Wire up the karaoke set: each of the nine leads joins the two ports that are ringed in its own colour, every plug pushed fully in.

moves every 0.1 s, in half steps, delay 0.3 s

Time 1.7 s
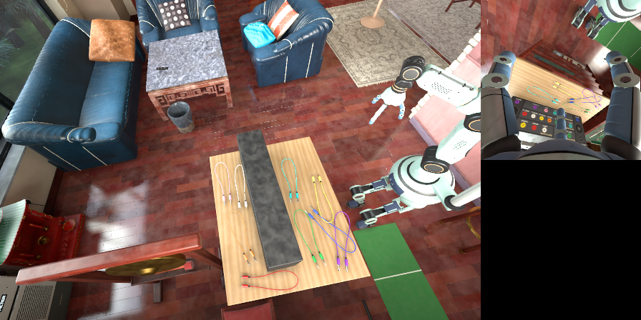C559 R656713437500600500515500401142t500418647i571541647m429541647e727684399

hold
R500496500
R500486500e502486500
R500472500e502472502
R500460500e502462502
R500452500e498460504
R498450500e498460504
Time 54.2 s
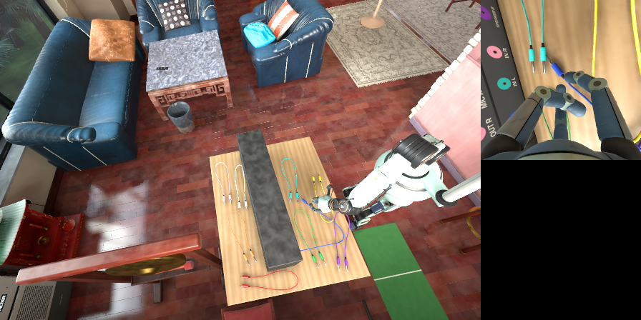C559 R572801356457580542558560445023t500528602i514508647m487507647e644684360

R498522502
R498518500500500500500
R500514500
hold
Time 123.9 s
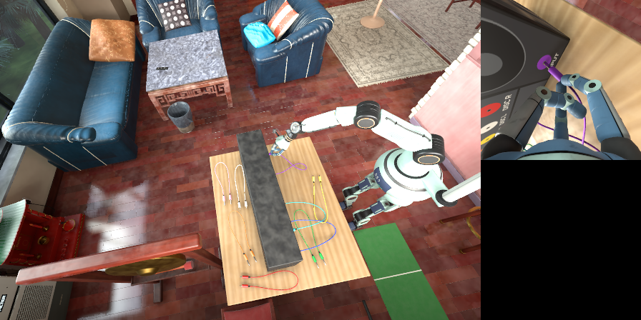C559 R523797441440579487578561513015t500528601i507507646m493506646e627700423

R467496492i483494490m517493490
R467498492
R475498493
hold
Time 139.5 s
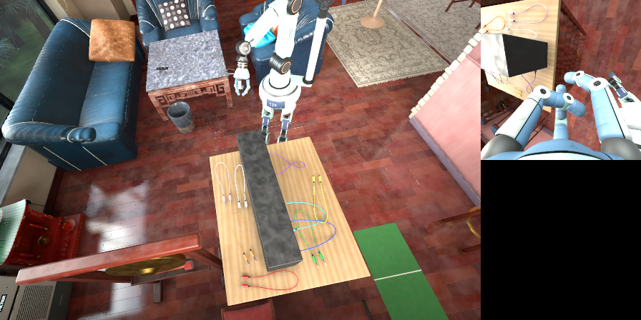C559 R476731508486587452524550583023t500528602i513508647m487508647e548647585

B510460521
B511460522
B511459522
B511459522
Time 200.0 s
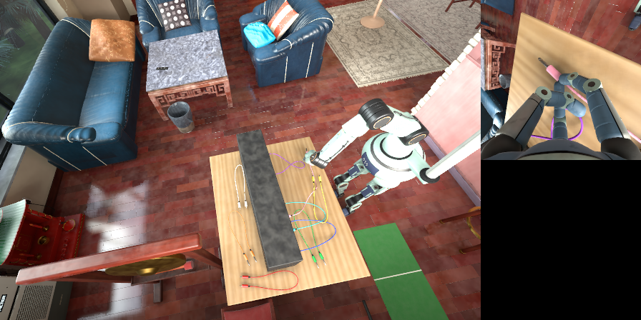C559 R583807436498580560502560420012t500528602i507501645m493501645e626683409

hold
hold
R500488500
R500476500
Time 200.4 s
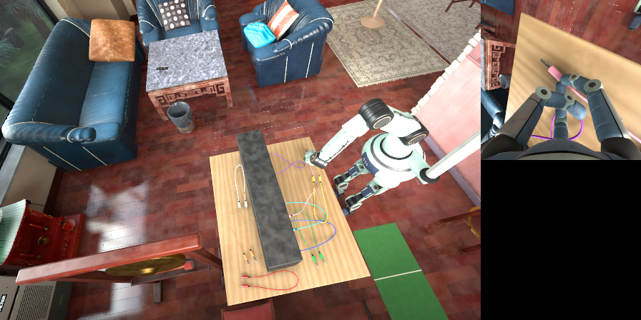C559 R583807436498580560502560420013t500528599i507504646m493504646e626683409

R500468500
R500466500
R500474500
R500484500
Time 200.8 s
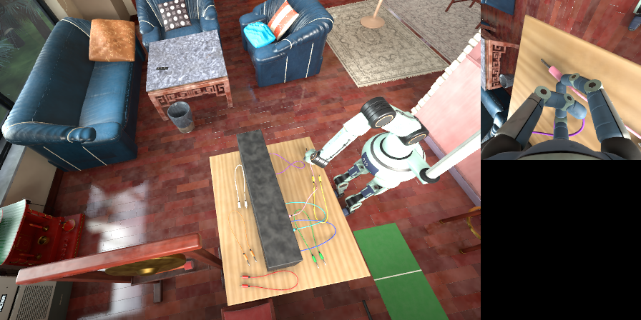C559 R583803436498580560502560420013t500528599i507504646m493504646e629680410

R500492500
hold
hold
hold
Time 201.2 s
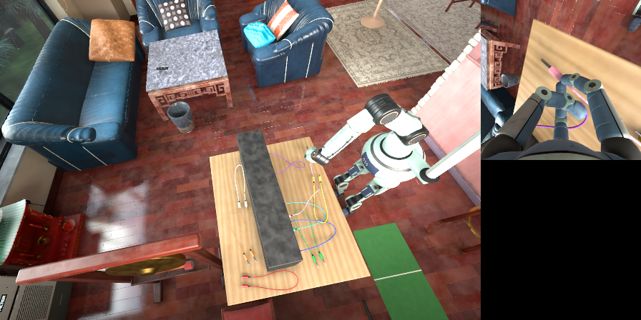C559 R583799436498580560502560420014t500528599i507504646m493504646e631678410

hold
hold
hold
hold
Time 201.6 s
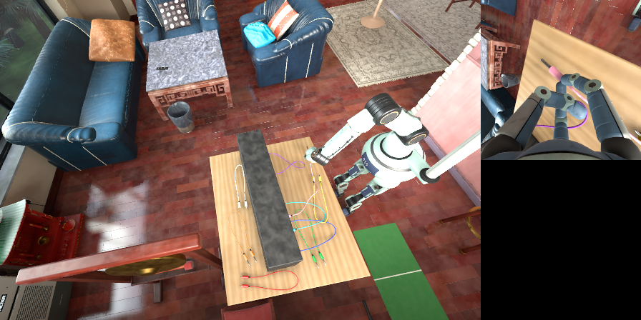C559 R583799436498580560502560420014t500528599i507504646m493504646e631678410

hold
hold
R504478501500496502500
R506454499499488504500
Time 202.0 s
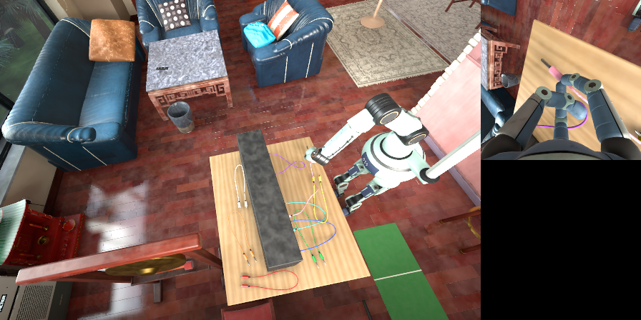C559 R583799436498580560502560420013t500528599i507504646m493504646e631678410

R509430496499474504500
R510416490499462504500
R508410479499456506500
R502412468500452508500
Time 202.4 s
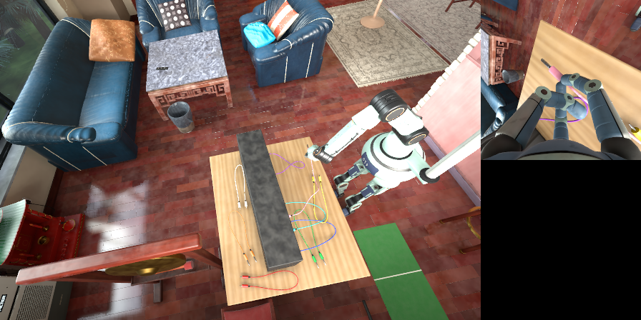C559 R583790436490580559509560420014t500528599i507504646m493504646e639670411

R494422448502446509500
R483436430503440507500
R471462415506440501500
R460486407508440500500
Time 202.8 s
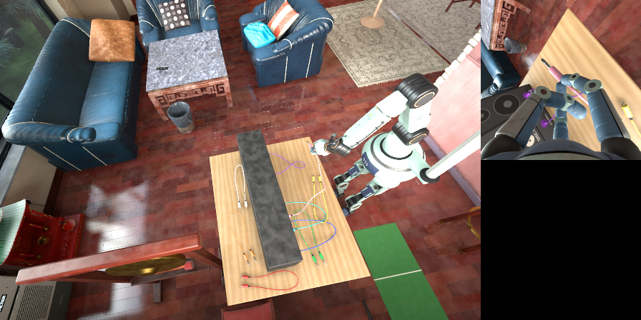C559 R583771428465579551534561429013t500528599i507504646m493504646e658656414

R453508406511440496500
R450526409513442494500
R445542414513446494500
R441550422514448492500
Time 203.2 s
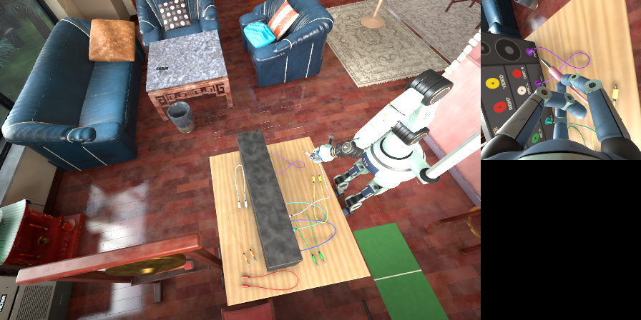C559 R575766408446576535562565456014t500528599i507504646m493504646e662655412

R438560429516448493500
R437564437515452495500
R435570445515454495500
R433572455513456494500
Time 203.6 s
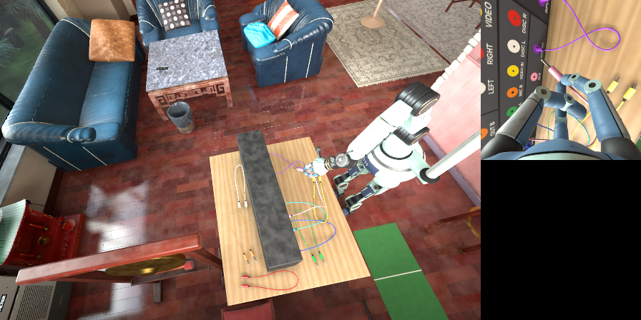C559 R562776390439576521576564492014t500528599i507504646m493504646e650664404

R441564469511466496500
R453550481508476500500
R465536489504486501500
R476524496502494500500
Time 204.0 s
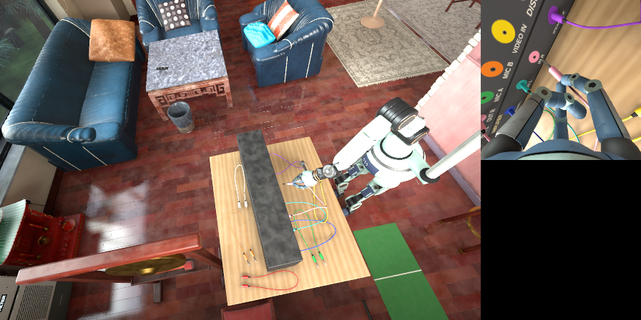C559 R548791380437577510577560523014t500528599i507504646m493504646e636676398

R488514498
R494508499
hold
hold
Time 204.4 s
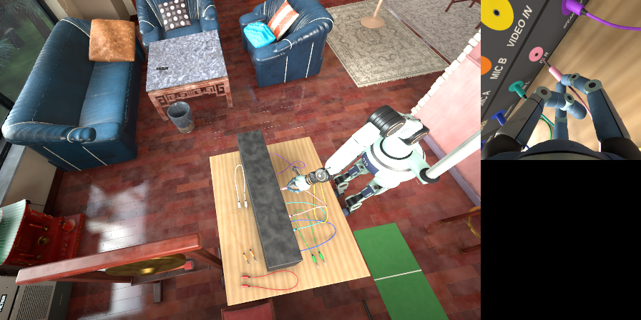C559 R543797378437577508575559530014t500528599i507504646m493504646e631682397

R500500500
hold
R498500500500498500500
R490498498500496500500
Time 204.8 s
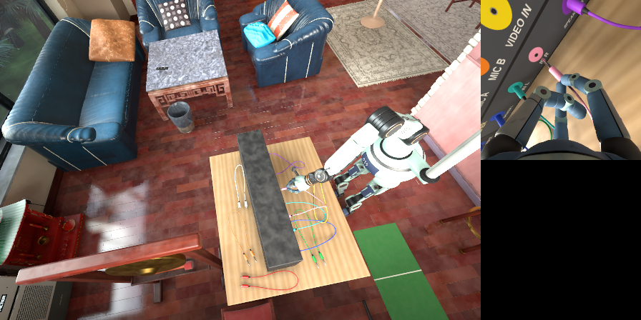C559 R542797378436577508575559529013t500528599i507504646m493504646e631682397

R482498497500496500500
R482500497
R486500497
R486498497
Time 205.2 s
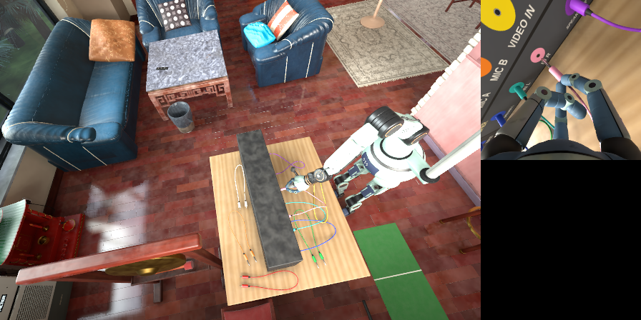C559 R540797377436577506574559531014t500528599i507504646m493504646e630683397

R484498497
R488500498
hold
R498500500
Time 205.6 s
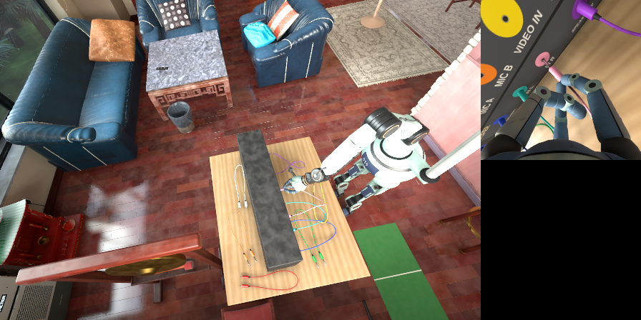C559 R537797377436577506574559531014t500528599i507504646m493504646e629685397

hold
hold
R493500497t500500502
R485500495
R477498494t500500503m518497490
